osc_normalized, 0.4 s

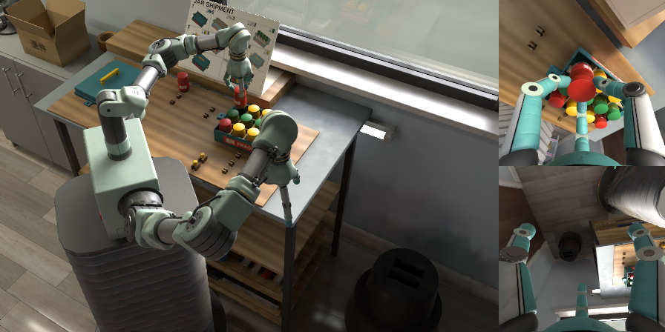R 377 -318 1274, 0 0 -100, 0 100 0, 142, tips 0 -82 147, 71 41 147, -71 41 147. L 511 425 1041, 0 0 -100, 93 36 0, 38, tips 0 27 146, 24 -14 146, -23 -13 145. Base. Camera 37 -1173 2340, 21 66 -72, 95 -32 -2

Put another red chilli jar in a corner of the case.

[0.000, 0.000, 0.000, 0.000, 0.000, 0.000, -1.00, 0.000, 0.000, 0.000, 0.000, 0.000, 0.000, 0.000, 0.000, 0.000, 0.001, 0.004, -0.287, 0.000, 0.000, 0.000, 0.68, 0.000, 0.000, 0.000, 0.000, 0.000, 0.000, 0.000, 0.000, 0.000, 0.000, 0.000, 0.000]
